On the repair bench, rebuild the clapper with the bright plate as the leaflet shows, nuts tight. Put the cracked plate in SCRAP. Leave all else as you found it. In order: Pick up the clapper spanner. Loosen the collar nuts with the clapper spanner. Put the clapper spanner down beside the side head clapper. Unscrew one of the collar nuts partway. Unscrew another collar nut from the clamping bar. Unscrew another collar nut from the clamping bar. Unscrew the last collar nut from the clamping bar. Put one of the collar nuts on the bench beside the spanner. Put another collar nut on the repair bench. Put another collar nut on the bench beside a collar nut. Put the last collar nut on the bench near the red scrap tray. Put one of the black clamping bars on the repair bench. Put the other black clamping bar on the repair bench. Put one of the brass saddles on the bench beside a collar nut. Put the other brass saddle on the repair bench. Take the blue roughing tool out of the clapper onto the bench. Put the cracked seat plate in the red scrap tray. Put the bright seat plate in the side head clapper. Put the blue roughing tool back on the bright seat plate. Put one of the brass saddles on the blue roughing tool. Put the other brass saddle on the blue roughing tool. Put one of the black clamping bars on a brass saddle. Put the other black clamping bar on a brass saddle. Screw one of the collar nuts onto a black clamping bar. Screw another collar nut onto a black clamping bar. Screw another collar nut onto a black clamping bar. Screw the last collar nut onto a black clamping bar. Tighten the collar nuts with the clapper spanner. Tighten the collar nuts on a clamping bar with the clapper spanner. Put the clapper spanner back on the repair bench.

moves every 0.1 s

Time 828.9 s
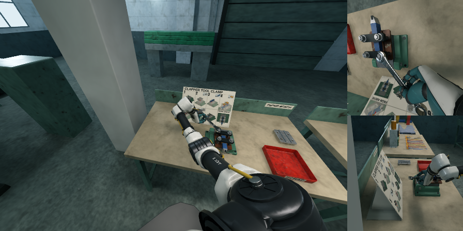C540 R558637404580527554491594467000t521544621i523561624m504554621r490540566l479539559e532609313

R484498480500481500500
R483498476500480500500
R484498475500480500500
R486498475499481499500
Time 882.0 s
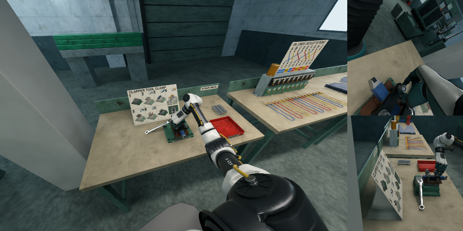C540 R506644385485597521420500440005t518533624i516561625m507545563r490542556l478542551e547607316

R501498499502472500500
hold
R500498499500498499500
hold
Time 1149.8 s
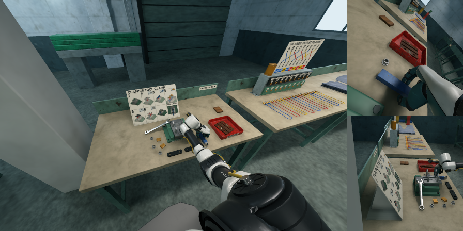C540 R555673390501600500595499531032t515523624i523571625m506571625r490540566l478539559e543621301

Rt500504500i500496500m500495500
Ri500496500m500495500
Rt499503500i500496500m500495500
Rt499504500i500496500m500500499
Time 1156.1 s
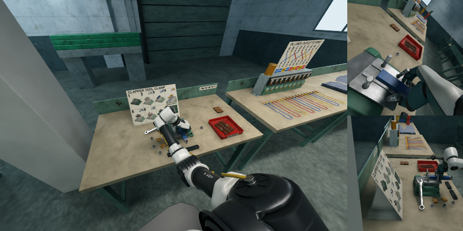C540 R516653382498600499595502531038t515520624i523573625m506574626r490540559l479539555e519620299

Rl500500502
R500497497r500500502l500500502
R501496493
R502496488500500499500r500500502l500500502
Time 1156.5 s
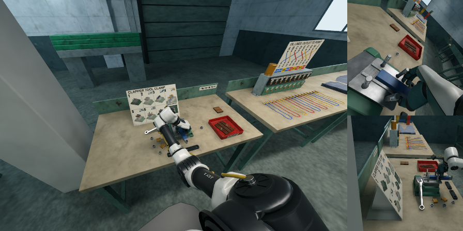C540 R517653381498600499595502531038t515520624i524573625m506573626r490540563l478539557e519621299

R503497483501500499500r500500502
R504497480501500499500r500500502l501500502
R504498481501500499500r500500502
R504498485
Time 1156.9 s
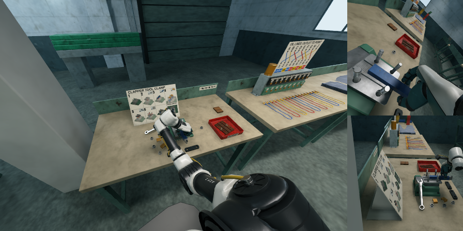C540 R518653375499600500595501531038t515520624i524573625m506573626r490540565l479539559e521625294

R502499491
R501498496
hold
hold
hold
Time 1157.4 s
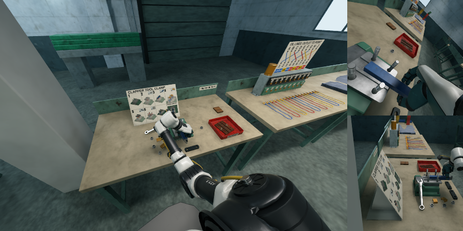C540 R519653373500600500595500531037t515520624i524573625m506573626r490540566l479539560e522626292

hold
Rt500505500i500495500m500495500
hold
Rt500505500i500495500m500495500
Rt500504500i500495500m501494500
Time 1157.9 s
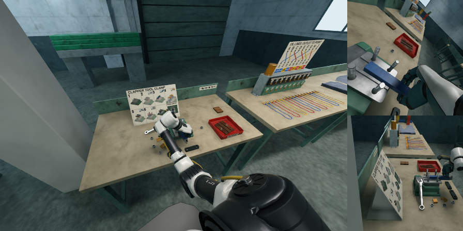C540 R519653373500600500595500531027t515526624i524568626m506568626r490540566l479539560e522626292

Rt500504500i500495500m501495500
Rt500504500i500499500m500499500
Rt500502500
Rt500506498i499495499m500495498l500500499
Rt501512497i499491498m500491497r500500497l500500497
Rt501516495i498489497m500489496
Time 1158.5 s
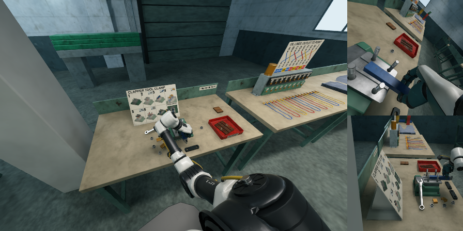C540 R519653373500600500595500531021t515529624i524565626m507565626r490540565l479539558e522626292

R499498500r500500497l501500497
R497498503t501517495r500500497l501501498
R496498509l501501498
R494498515r500500497l500500498
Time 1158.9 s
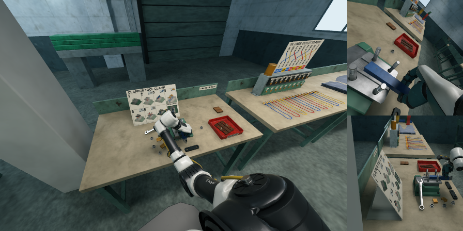C540 R518653374500600500595500531020t514529624i523564625m507564625r490540561l479540555e521625294

R493498518501500500500
R493498516t502517495r500501497l500500498
R495498512
R496498508
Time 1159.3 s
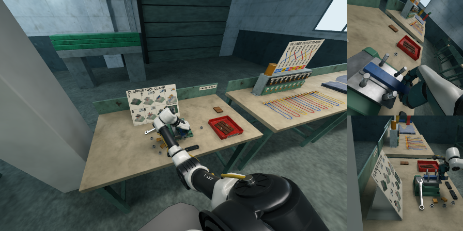C540 R516653380500600500595500531020t514529624i523564625m507564625r490541558l479540553e519621298

Rr500501498l500501499
hold
R499498500
Rt503516495r499501499l500501499
hold
Rt502513496i500493498m499493497r500501500
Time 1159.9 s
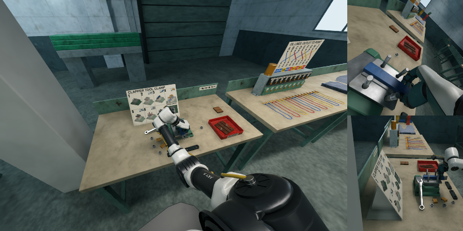C540 R516653382500600500595500531020t514529624i524564625m507564625r490542556l478542551e518620299

Rt501504499i500498499m500498499r501500500
Rt500499500i500501500m500501500l500499501
Rt500497500i499503500m500503500r500499500
Rt500495500i499505500m500505500
Rt501492500i500509500m500509500r500499504l500500502
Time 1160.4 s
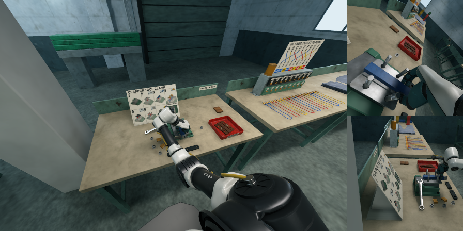C540 R516653382500600500595500531029t514525624i523569625m507569625r490541556l478541552e518620299

Rt501494500i501506500m500506500r500499504l501499505
Rr500499507
R500497498l500500503
R500492498r500500504l500500502
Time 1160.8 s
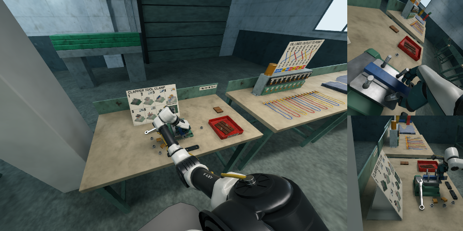C540 R516652382500600500595500531038t515520624i524574625m507574625r490540564l478540557e518620299

R500485499l500500502
R500476499r500500502
R499470498
R499471498501499500500l501499501
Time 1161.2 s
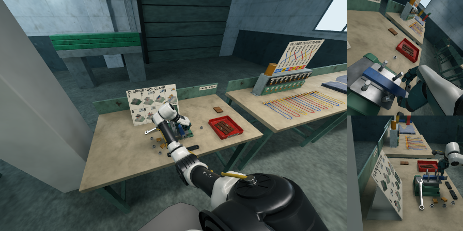C540 R516644381500600501595500531039t515520624i524574625m507574625r490540566l478540559e518619300

R500477498502498500500
R500487498
hold
hold
hold
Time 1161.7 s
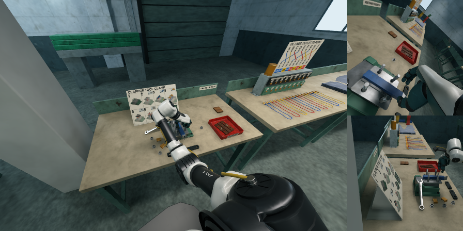C540 R516640381500600502594500533039t515520624i524574625m507574625r490540566l479539559e518619301

hold
hold
R500499499
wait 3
R499498499i500501500m500499499
Rt500493502i499509502m499490495
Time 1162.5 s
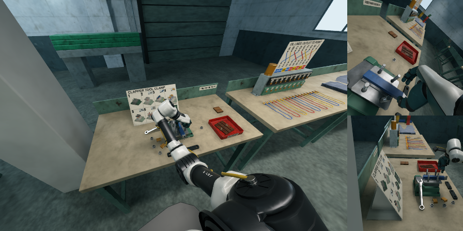C540 R516640382500600502594500533039t515520624i524574625m507573625r490540566l479539559e518619301

Rt500481502i496521502m498478480
Rt500473499i494525499m499473461
Rt500476497i494521496m501482457
Ri495511496m501493473
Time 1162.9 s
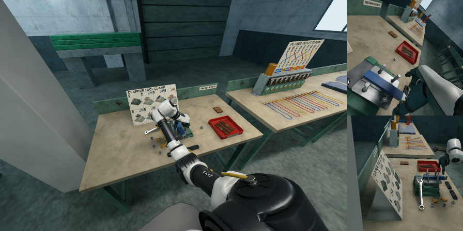C540 R516640382500600502594500533066t515491624i517601625m506544580r490540566l479539559e518618301

hold
Rm500500497
hold
R498499498500498500500t500511501i500488500
R496500497500493500500
